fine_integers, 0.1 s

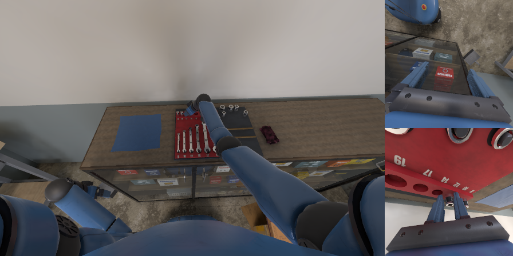R 761 0 1046, 40 41 -82, -72 70 0, 25. L 278 449 1003, 12 0 -99, 0 100 0, 94. Base. Camera 104 -3 1743, 60 -3 -80, -5 -100 0
76067,10,104629,-9992,23648,3084,2494,27775,44945,100327,52,30199,18,9400,0,0,0

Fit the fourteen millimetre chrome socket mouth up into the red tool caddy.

75987,-79,106589,-9993,23642,3088,2994,27799,44951,100316,52,30200,19,9400,8,11,1
